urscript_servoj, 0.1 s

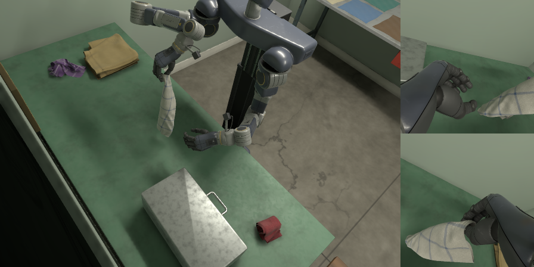R joints 27 101 -67 120 69 -115 98, 408 -91 1173, 9 -2 -100, 96 -25 9, 0, tips 16 48 121, 22 58 126, 4 53 123, -13 51 122, -28 53 109. L joints 72 -1 -47 117 61 -85 13, 419 121 1020, 3 -88 -47, -100 -4 0, 24, tips 15 -27 125, 21 -66 126, 4 -66 126, -13 -67 122, -27 -69 109. Torso joints 636. Base. Camera 936 664 2041, -43 -40 -80, -77 63 10
servoj([0.4688, 1.7680, -1.1673, 2.1002, 1.2008, -2.0138, 1.7110]) # right
rq_move(255) # right
set_thumb([0.016, 0.048, 0.121]) # right
set_index([0.022, 0.058, 0.126]) # right
set_middle([0.004, 0.053, 0.123]) # right
set_ring([-0.013, 0.051, 0.122]) # right
set_little([-0.028, 0.053, 0.109]) # right
servoj([1.2539, -0.0223, -0.8278, 2.0392, 1.0668, -1.4796, 0.2254]) # left
rq_move(192) # left
set_thumb([0.015, -0.027, 0.125]) # left
set_index([0.021, -0.066, 0.126]) # left
set_middle([0.004, -0.066, 0.126]) # left
set_ring([-0.013, -0.067, 0.122]) # left
set_little([-0.027, -0.069, 0.109]) # left
set_torso([0.636])
set_base([0.000, 0.000, 0.0000])

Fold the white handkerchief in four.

set_thumb([0.019, 0.067, 0.111]) # right
set_index([0.020, 0.041, 0.119]) # right
set_middle([0.004, 0.049, 0.121]) # right
set_ring([-0.013, 0.052, 0.122]) # right
set_little([-0.028, 0.054, 0.109]) # right
set_thumb([0.015, -0.028, 0.125]) # left
set_base([0.000, 0.000, 0.0002])
